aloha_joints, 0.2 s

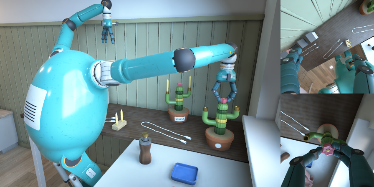R joints 90 100 -71 69 104 -92 45, 455 -609 999, 1 0 -100, 59 -81 0, 23, tips 0 -20 145, 12 20 146, -12 20 146. L joints 151 71 -87 91 -49 112 -47, 400 186 1256, 0 0 -100, -28 -96 0, 126, tips 0 75 145, 12 -74 147, -12 -74 147. Torso joints 434. Base. Camera -512 -925 1319, 71 64 -30, 67 -75 -1
[2.641, 1.231, -1.517, 1.592, -0.861, 1.946, -0.828, 1.00, 0.000, 0.075, 0.145, 0.012, -0.074, 0.147, -0.012, -0.074, 0.147, 1.569, 1.747, -1.232, 1.200, 1.812, -1.606, 0.792, 0.18, 0.000, -0.020, 0.145, 0.012, 0.020, 0.146, -0.012, 0.020, 0.146, 0.434, 0.000, 0.000, 0.000]

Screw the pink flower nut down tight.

[2.641, 1.231, -1.517, 1.592, -0.861, 1.946, -0.828, 1.00, 0.000, 0.075, 0.145, 0.012, -0.074, 0.147, -0.012, -0.074, 0.147, 1.561, 1.741, -1.218, 1.193, 1.807, -1.612, 1.262, 0.06, 0.000, -0.003, 0.138, 0.012, 0.006, 0.141, -0.012, 0.007, 0.142, 0.435, 0.000, 0.000, 0.000]
